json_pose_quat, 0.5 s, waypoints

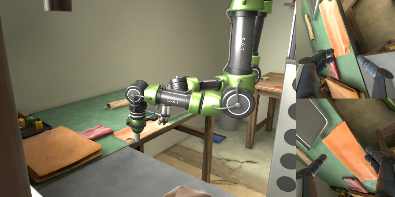R 459 -20 74, 41 -15 -90, -59 71 -38, 96, tips 0 -57 146, 12 56 147, -12 56 147. L 471 207 69, 48 -52 -70, -48 52 -71, 57, tips 0 38 145, 12 -36 147, -12 -37 146. Base. Camera -74 1053 534, 46 -83 -30, -87 -48 -1
{"right": {"position": [0.459, -0.020, 0.074], "rotation": [0.166, -0.351, 0.910, -0.146], "gripper": 0.096, "thumb": [0.000, -0.057, 0.146], "index": [0.012, 0.056, 0.147], "middle": [-0.012, 0.056, 0.147]}, "left": {"position": [0.471, 0.207, 0.069], "rotation": [0.139, -0.337, 0.860, -0.358], "gripper": 0.057, "thumb": [0.000, 0.038, 0.145], "index": [0.012, -0.036, 0.147], "middle": [-0.012, -0.037, 0.146]}, "base": [0.000, 0.000, 0.000]}

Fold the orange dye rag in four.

{"right": {"position": [0.490, 0.010, 0.065], "rotation": [0.096, -0.187, 0.976, -0.063]}, "left": {"position": [0.458, 0.213, 0.068], "rotation": [0.149, -0.355, 0.853, -0.353], "gripper": 0.058, "index": [0.012, -0.037, 0.147]}}
